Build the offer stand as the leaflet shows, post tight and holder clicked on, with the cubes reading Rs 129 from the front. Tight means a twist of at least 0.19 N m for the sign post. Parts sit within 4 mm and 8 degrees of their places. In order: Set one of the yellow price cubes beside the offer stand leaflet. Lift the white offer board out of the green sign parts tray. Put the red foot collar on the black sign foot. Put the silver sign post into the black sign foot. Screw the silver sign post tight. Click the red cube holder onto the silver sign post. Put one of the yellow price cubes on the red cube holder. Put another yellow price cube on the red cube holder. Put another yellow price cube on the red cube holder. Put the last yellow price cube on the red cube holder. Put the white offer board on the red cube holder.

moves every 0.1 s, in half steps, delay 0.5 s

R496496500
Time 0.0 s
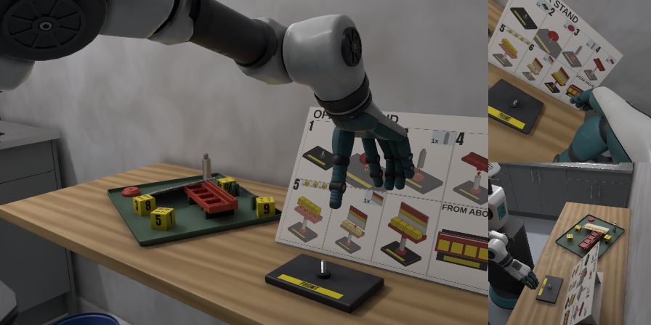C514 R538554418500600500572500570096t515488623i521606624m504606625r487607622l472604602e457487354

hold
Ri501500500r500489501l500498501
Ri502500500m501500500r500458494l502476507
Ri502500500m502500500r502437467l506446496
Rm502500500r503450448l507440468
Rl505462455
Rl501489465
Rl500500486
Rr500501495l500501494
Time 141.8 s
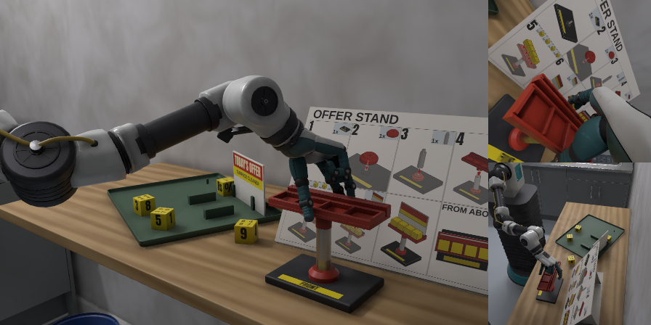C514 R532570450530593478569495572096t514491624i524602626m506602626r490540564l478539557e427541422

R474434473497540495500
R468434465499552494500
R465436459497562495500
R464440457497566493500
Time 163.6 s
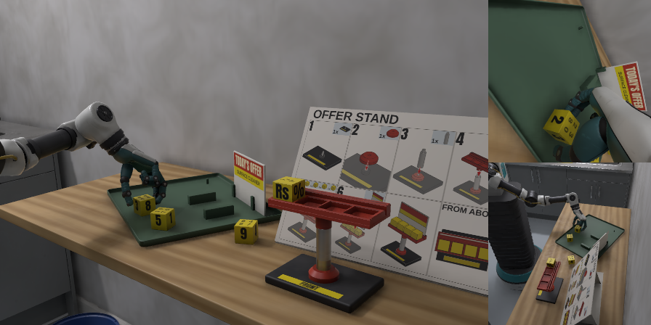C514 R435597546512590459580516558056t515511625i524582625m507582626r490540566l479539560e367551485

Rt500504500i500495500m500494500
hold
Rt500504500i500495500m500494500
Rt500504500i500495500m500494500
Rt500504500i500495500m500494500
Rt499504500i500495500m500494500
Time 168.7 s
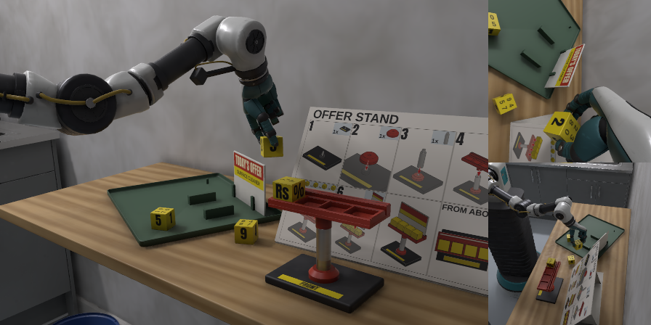C514 R517554500540590481489525596036t515519624i524571626m506569625r490543556l478542551e431525456

hold
hold
hold
hold
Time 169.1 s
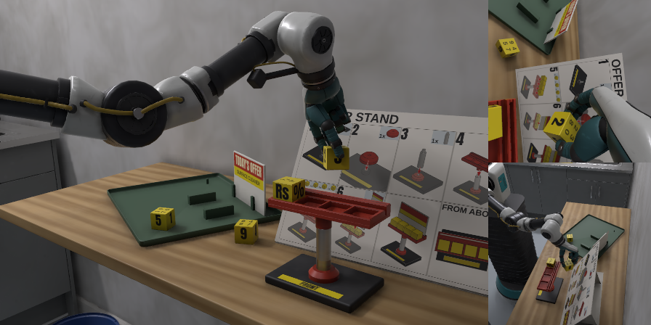C514 R541554473537590478499524597036t515519624i524571626m506569625r490543556l478542551e453526437

hold
hold
Ri499492498m500492498
hold
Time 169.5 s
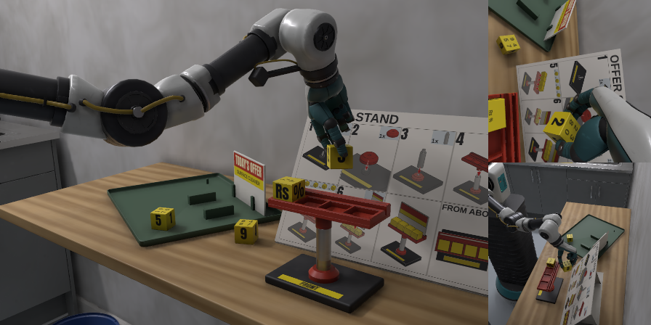C514 R541552473538590477500525597036t515519624i524571626m506569625r490543556l478542551e455526435

hold
hold
R495496494500496500500
R493496486502488499500
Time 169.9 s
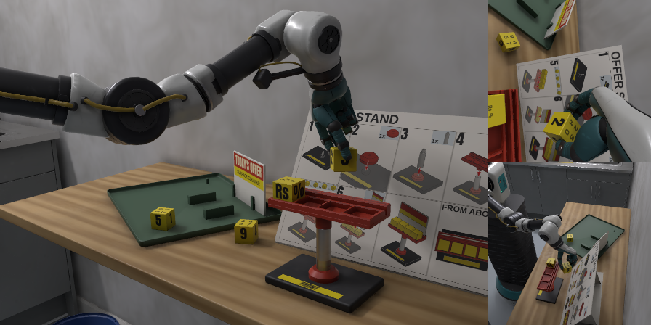C514 R542553471537590477500525597036t515519624i524571626m506569625r490543556l478542551e456525434

R488498470503476501500
R482500458504464500500
R477500442504452500500
R474500432506442499500
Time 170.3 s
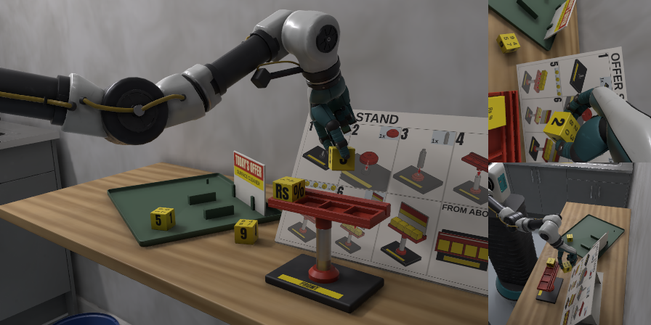C514 R542553472538590477500525597036t515519624i524570625m507569626r490543556l478542551e456526434

R474500426507438501500
R475502423508436503500
R474504428508438503500
R477508433507442501500
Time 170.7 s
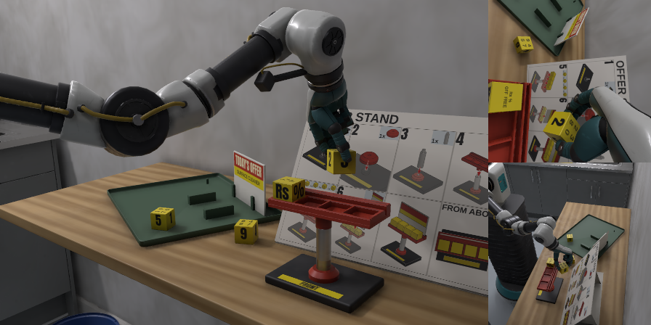C514 R540554467541590486483523596036t515519624i524570625m507569626r490543556l478542551e457529429

R479512448505454502500
R486514460504466500500
R490514478503480501500
R492512488500490500500
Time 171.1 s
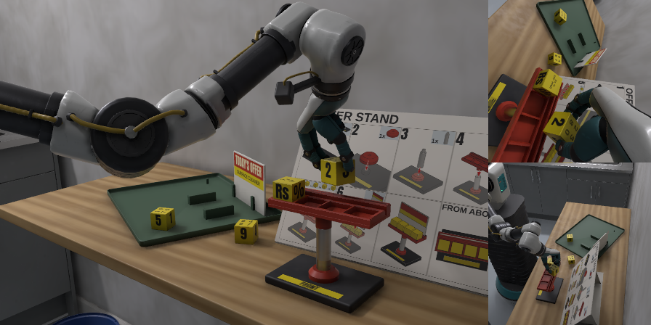C514 R536554454542590506447519582036t515519624i524570625m507569626r490543556l478542551e460531413

hold
hold
R496496500500500500500
hold
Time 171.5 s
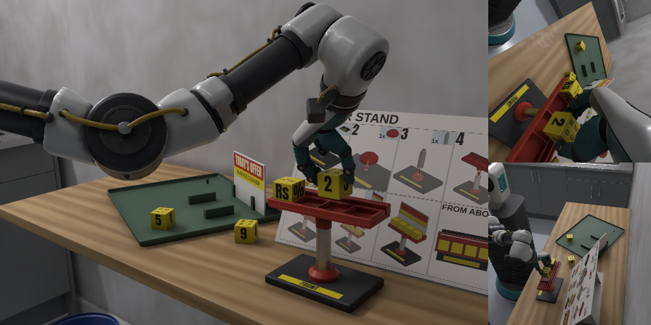C514 R533557445538590522425516565036t515519624i524570625m507569626r490543556l478542551e461529405

hold
hold
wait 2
R496498500
R498502501503500501500
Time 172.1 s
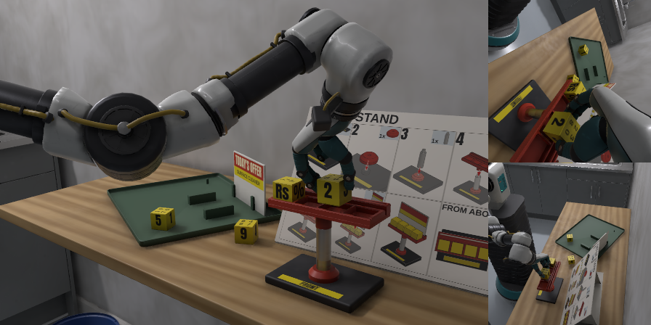C514 R533559444537590522424516563036t515519624i524570625m507569626r490543556l478542551e461529404

R500506500504500503500
R500508500
R497508499
R496508500
R496508500
R496508500
R496506500
hold
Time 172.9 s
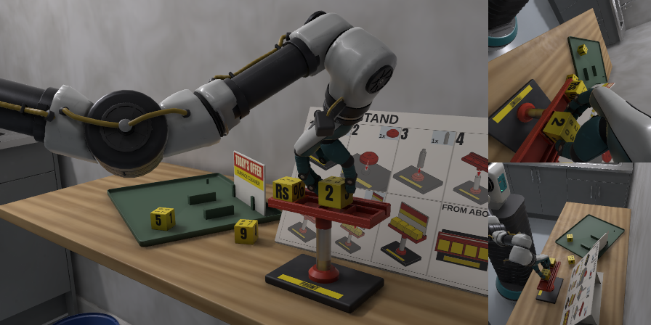C514 R534561444536590524423514563036t515519624i524570625m507569626r490543556l478542551e461528405

R495498498
hold
hold
hold
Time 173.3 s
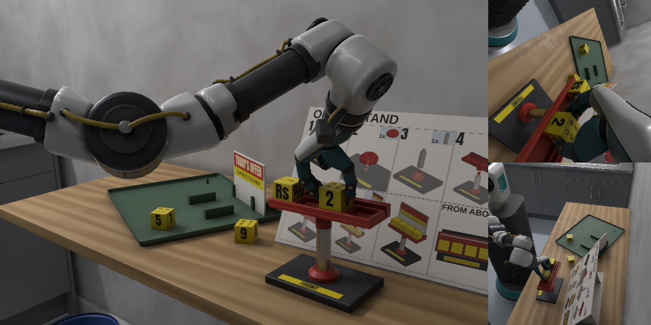C514 R534563444536590524423514563036t515519624i524570625m507569626r490543556l478542551e461529405

hold
hold
hold
hold
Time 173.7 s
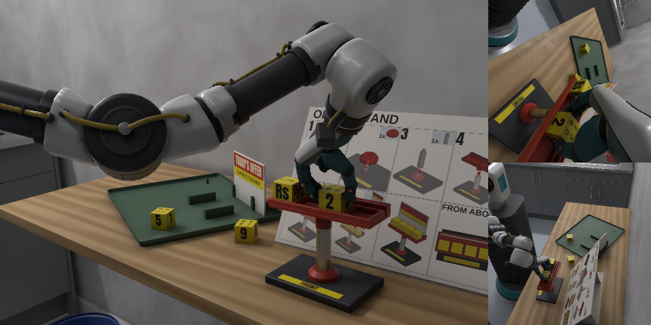C514 R534564444536590524423514563036t515519624i524570625m507569626r490543556l478542551e461530405

Rt501508499i499496499m500496499
Rt500499500i500499500m500499500
Rt500498500i500502500m500502500
Rt500496500i500504500m500504500
Rt500493500i500510500m500512499r500499502l500499501
Rt500494500i500508500r500500504l501497503
Rt500499500m499506499r500499504l501498505
Ri500501500
Rr500497504l500500502
R494490501t500499500i500502500m500501500r500498504l500500502
R493480499r500499505
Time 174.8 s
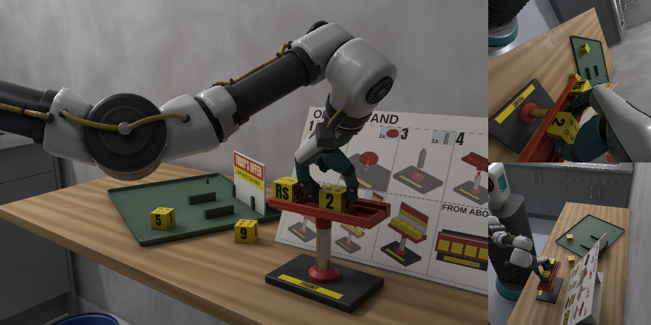C514 R534564444536590524423514563046t515514624i524576626m507575626r490543557l478541551e461530405

R494464501r500500502l500500502
R493446503r500500502l500500502
R483438515501498502500
R467442533502496504500l501500502
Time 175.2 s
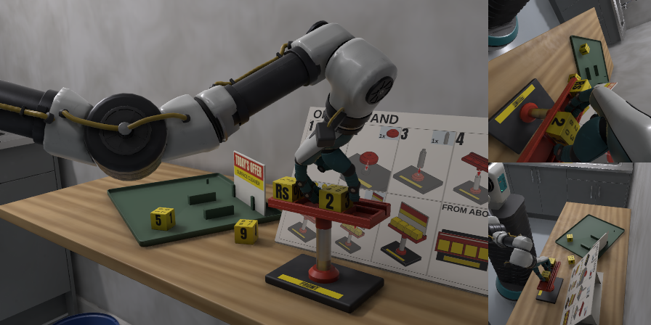C514 R534564444536590524423514563053t515513624i524581626m506581625r490541561l479539556e461530405

R449464555503492505500
R431490577501490506500
R417510591502488508500
R410518599502488508500
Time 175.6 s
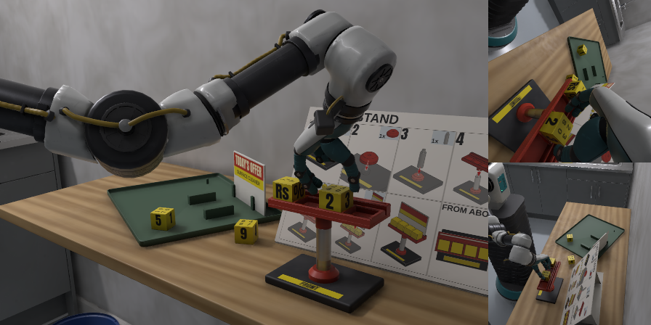C514 R533558445536590524423514563055t515512624i524582625m506582625r490540566l478539558e461528405

R405522598504488509500
R403524598504488509500
R403524593504488509500
R400522592504488509500
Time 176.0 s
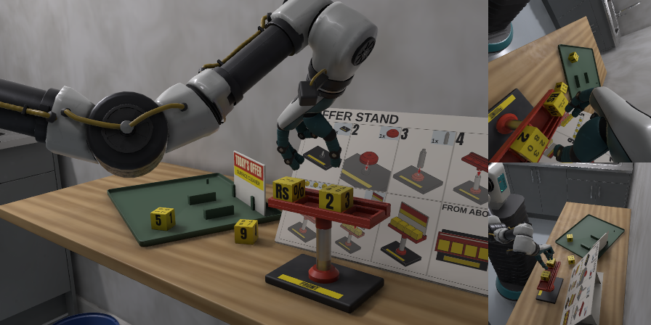C514 R525551454533591526420511560055t515512624i524582625m506582625r490540567l479539560e461530407

R399522590504488509500
R396524589505488511500
R396524588507490510500
R394524584507490510500
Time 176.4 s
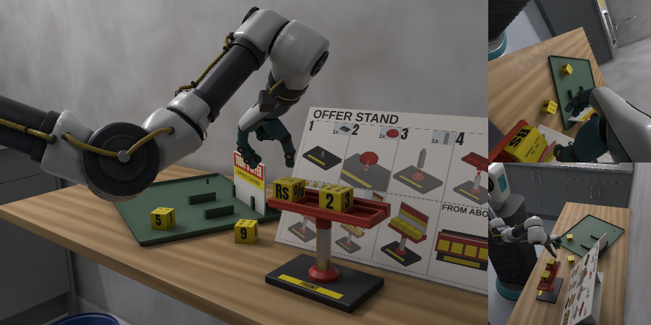C514 R508556473526592530416506553055t515512624i524582625m506582625r490540567l479539560e455541414

R393522582507490510500
R390522581505490511500
R394524575505492511500
R400530570507492510500
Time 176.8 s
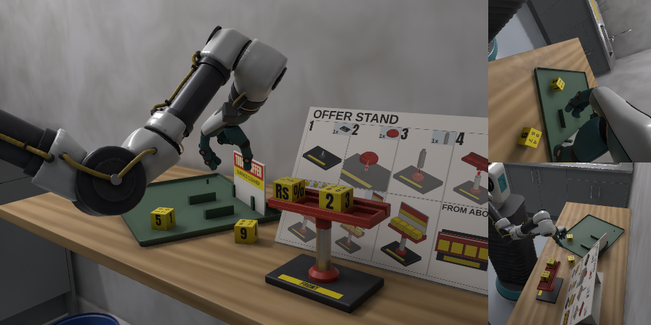C514 R489561491518592534411500547055t515512624i524582625m506582625r490540567l479539560e447550424

R418540557506494508500
R439552540505496506500
R463560524
R483560510501498502500
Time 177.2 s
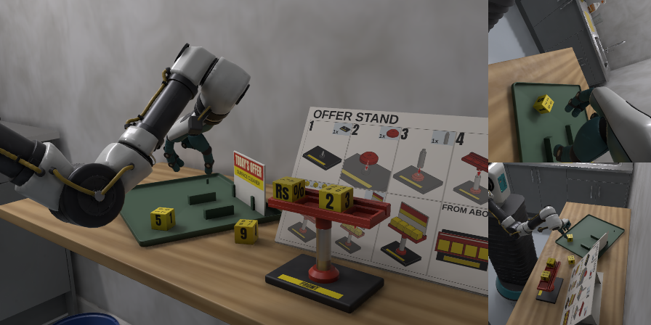C514 R469566507509592539409492541055t515512624i524582625m506582625r490540567l479539560e434557436

R495550503
R497536499
R497520499
hold
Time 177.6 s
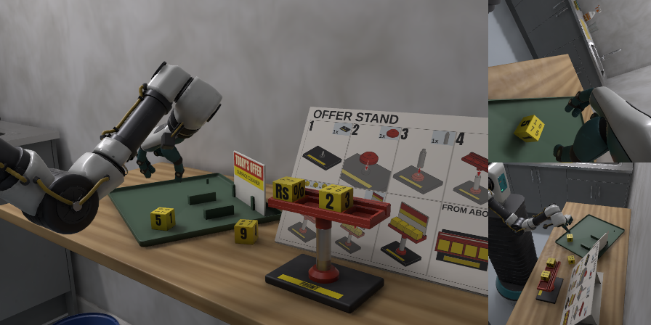C514 R452574519502591542408485536055t515512624i524582625m506582625r490540567l479539560e422562443

hold
hold
hold
hold
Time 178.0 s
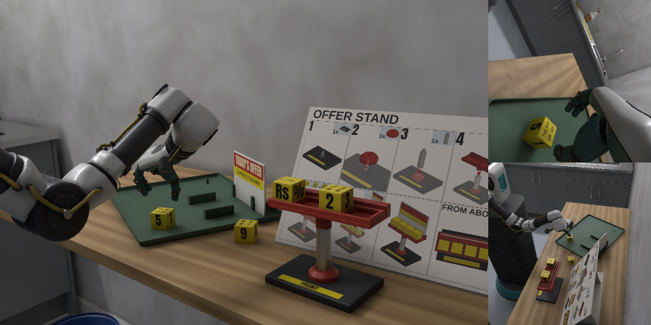C514 R451585520500591542408484535055t515512624i524582625m506582625r490540567l479539560e419564443

R498496501
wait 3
R498504501
R498514501
R498526501
R498536501
